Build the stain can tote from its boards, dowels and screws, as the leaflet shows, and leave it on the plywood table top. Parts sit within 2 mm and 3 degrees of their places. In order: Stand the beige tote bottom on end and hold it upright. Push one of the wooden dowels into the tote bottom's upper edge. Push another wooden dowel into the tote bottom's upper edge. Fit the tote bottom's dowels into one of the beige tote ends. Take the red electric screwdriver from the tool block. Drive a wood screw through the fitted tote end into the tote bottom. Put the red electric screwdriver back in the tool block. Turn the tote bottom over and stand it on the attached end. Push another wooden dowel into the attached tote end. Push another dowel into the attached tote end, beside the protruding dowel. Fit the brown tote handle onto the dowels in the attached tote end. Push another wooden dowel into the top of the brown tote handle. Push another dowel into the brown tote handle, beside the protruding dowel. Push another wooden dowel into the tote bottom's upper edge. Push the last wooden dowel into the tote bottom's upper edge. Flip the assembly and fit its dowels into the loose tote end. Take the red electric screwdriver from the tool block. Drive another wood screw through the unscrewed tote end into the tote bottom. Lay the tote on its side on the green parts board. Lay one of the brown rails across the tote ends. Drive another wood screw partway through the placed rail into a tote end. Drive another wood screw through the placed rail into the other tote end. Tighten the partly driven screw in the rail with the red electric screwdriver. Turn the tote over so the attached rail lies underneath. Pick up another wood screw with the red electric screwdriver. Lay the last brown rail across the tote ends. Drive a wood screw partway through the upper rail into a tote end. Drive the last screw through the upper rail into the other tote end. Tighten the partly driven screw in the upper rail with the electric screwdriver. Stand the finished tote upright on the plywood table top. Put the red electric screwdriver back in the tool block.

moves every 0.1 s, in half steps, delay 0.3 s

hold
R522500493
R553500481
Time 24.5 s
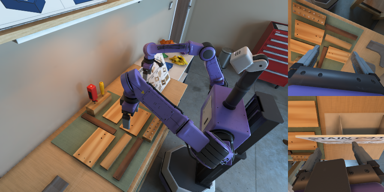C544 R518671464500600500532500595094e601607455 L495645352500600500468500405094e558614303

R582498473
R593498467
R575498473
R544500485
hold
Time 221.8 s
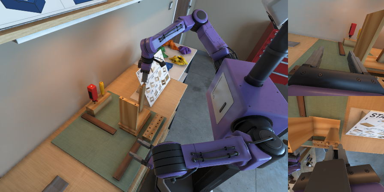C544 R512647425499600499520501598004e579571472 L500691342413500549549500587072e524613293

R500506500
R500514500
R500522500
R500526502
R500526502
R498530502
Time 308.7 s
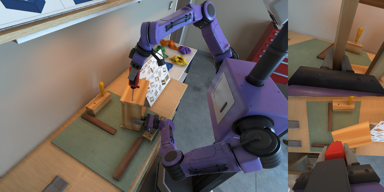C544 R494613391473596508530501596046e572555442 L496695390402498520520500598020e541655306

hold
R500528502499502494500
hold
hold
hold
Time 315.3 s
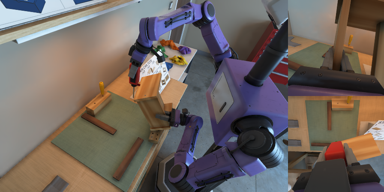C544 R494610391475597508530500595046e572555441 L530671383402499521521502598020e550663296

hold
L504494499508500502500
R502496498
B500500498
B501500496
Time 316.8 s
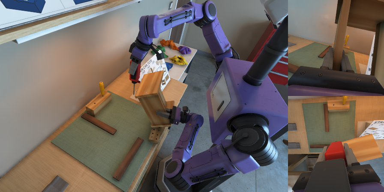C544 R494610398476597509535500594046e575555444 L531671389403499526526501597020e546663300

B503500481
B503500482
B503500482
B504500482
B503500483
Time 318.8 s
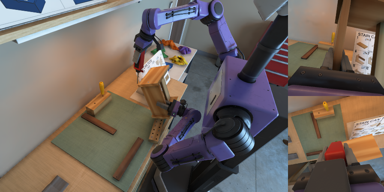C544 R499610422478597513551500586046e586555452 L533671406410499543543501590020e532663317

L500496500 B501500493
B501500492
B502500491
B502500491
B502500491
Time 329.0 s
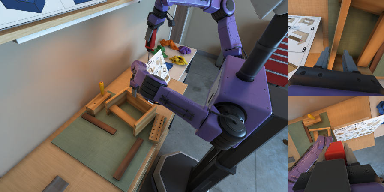C544 R514594453479597515557500582046e606553466 L500686435499600500441499419040e515601358

L448476446500444510500
L444474439499436512500
L441470432501430513500
L440468426501422515500
L442466420503418515500e487458446
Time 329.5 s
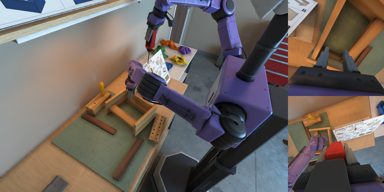C544 R514594453479597515557500582046e606553466 L491683427493600497471495404040e512595353

L443464412505412515500e491452445
L447462407507406516500
L452460402509402516500
L457460398511398517500
L461462395513394515500e500456424
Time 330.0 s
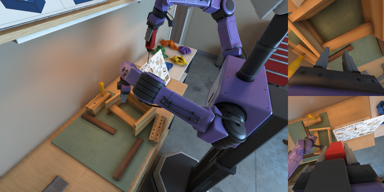C544 R514594453479597515557500582046e606553466 L478676410485599492529497404040e509587341

L470464395515392516500
L478464395515388516500
L486464395515386516500
L493464398517384514500e517468420
L501464400517382514500e521470421
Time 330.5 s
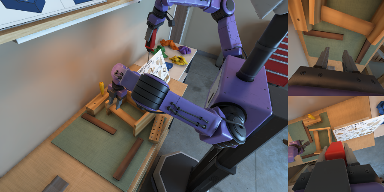C544 R514594453479597515557500582046e606553466 L469668388481598488587511452040e508577325

L508468406517382514500e523474421
L515470411518382512500e525480422
L522476419518384512500e527484424
L529480424518386510500e528490426
L535484434519388508500e528494428
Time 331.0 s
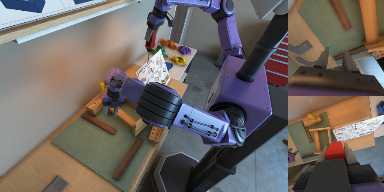C544 R514594453479597515557500582046e606553466 L467660367482597485590522537040e512570307

L537486441519392506500
L542490450518396504500
L542494456516402503500
L545496465514408501500
L545498471512414501500
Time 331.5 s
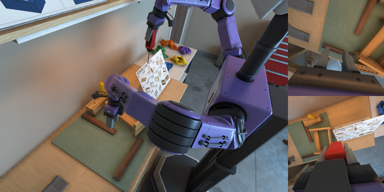C544 R514594453479597515557500582046e606553466 L474656351487598487529516594040e518569290

L544498477513418499500e524512456
L543500483511424498500
L542500487511432498500
L539500490509438496500
L536500494509446496500
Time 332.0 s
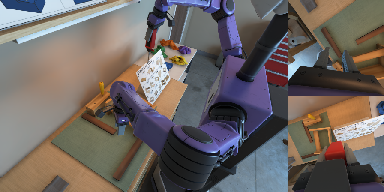C544 R514594453479597515557500582046e606553466 L483655343493599492461505592040e523572277

L531500497507452495500
L529502498505460497500
L525502499505466497500
L518500500505474497500
L515500499503480497500
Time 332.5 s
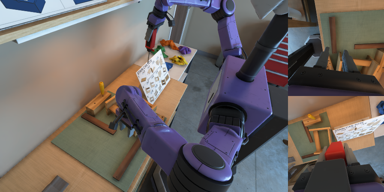C544 R514594453479597515557500582046e606553466 L491655341498600497424500565040e527576270

hold
L504500499500494500500
L502500500
hold
hold
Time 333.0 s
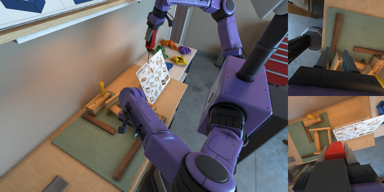C544 R514594453479597515557500582046e606553466 L495655341500600500413500549040e528578267

hold
hold
hold
L500494500
hold
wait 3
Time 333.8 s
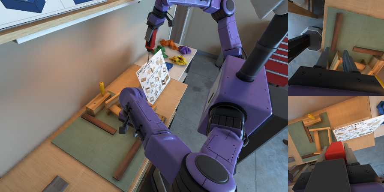C544 R514594453479597515557500582046e606553466 L495655341500600500412500548040e528578267

L500528500
L500560500
L502594500
L500608500
L500614498
L500616498
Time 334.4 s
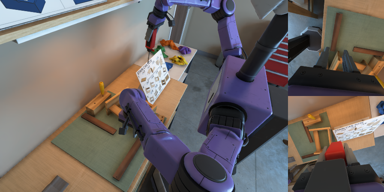C544 R514594453479597515557500582046e606553466 L495659341500600500412500548040e527579268

L502616498
L502616500502502500500e459528538
L502616500
L502614500
L502602500
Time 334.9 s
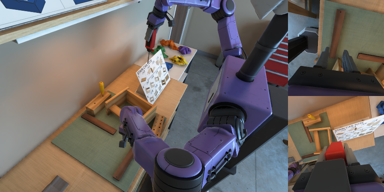C544 R514594453479597515557500582046e606553466 L495683341500600499412501548040e519585273

L500586500
L500554500
hold
hold
hold
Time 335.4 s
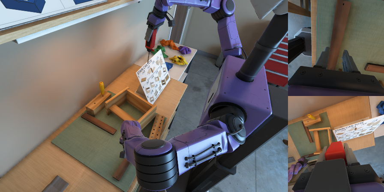C544 R514594453479597515557500582046e606553466 L495707341501600500413501549040e510593283

hold
hold
L500502500
hold
L500502500
hold
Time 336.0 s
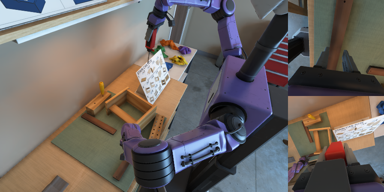C544 R514594453479597515557500582046e606553466 L495710341500600500413500549040e509595284

hold
L500500500500500500522
hold
hold
hold
L502510498
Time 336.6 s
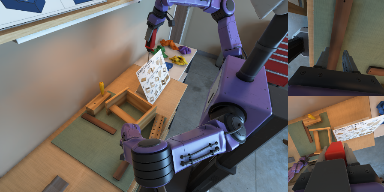C544 R514594453479597515557500582046e606553466 L495710341500600500413500549043e509595284

L505530497
L505548497
L502554498
L500544500
L502526500
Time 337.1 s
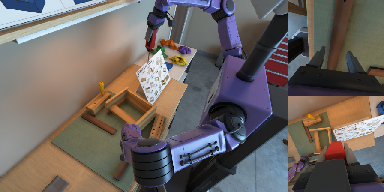C544 R514594453479597515557500582046e606553466 L495712341500600500413500549062e509596285

hold
hold
hold
L500498498500498500500
L500498500500498500460
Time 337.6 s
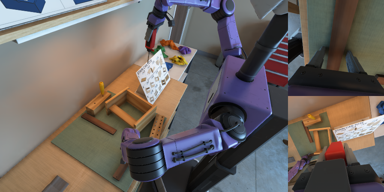C544 R514594453479597515557500582046e606553466 L496720341500600500413500549062e507600289

L500500500500500500460
L500500500500500500460
L500500500500500500461
hold
hold
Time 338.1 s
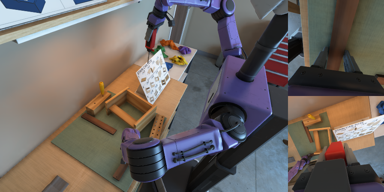C544 R514594453479597515557500582046e606553466 L496720341500600500412500548040e507600288

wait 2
L502466498500498498500
L509430498499496496500
L529398498493488492500
L553388499486480489500
L578390507481472486500e519442488
L591394516481468484500e514446501
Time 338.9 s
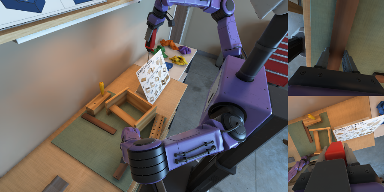C544 R514594453479597515557500582046e606553466 L496716341501600500412501547039e508598286

L598406529484464480500
L595418543488460479500
L588432558493460476500
L575442570497460475500
L558454580504460474500
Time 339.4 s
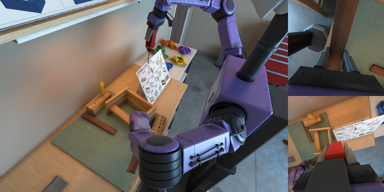C544 R514594453479597515557500582046e606553466 L511693343512599491405514528039e512586282

L542464587508460473500
L529474592512462472500
L516480596514462472500
L503484597516464473500
L493488597517466471500
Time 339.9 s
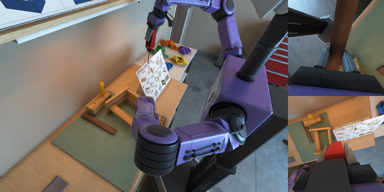C544 R514594453479597515557500582046e606553466 L526681358531595495405531499039e510585288

L485492595519468469500
R501502494 L478492593521468470500
R507520475500496500500 L472494590523468470500
R515542448500490500500 L467494587523470468500
R525564424500486500500 L462496582523472468500
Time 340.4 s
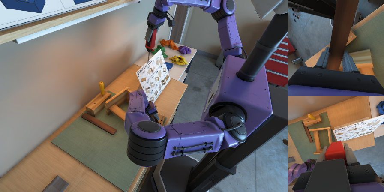C544 R514594453479597515557500582046e606553466 L527677378549586515416551480039e505592295

R530576410500486500500e502502502 L458496579524472466500
R531584404500486500500e494502499 L455496574526474467500
R531586402500488500500e487502493 L454494572526474467500
R531586402498488500500e481500486 L451494565526476467500
R531586402498488498500e474500480 L452494561524476466500
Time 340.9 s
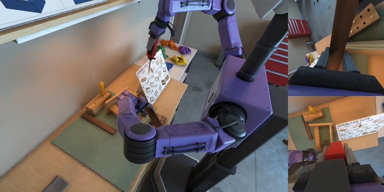C544 R517604442478596514552500585046e607553467 L520676397562568539436572474039e502604301

R533586403498488498500e467500474 L451494555524478464500
R531588404500488500500e460500469 L452494551526478465500
R531590406500488500500e455500464 L453494545527480463500e514582530
R531592406500488500500e450502456 L455496539527480463500e521590527
R530594408498488500500e445506451 L460498532525482462500e527594528
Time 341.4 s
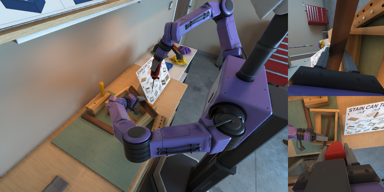C544 R524623421477597512544500590046e602553463 L509675411567543560461590480039e502617307

R529596412498488500500e442510445 L464504525525484462500e528582531
R526600420500488500500e439516442 L474518517519486469500e530572531
R524604429500488500500e437522439 L484532509515488477500e529562529
R516602452e442528448 L493528505509492486500e521542517
R510590473498494500500 Le512522509
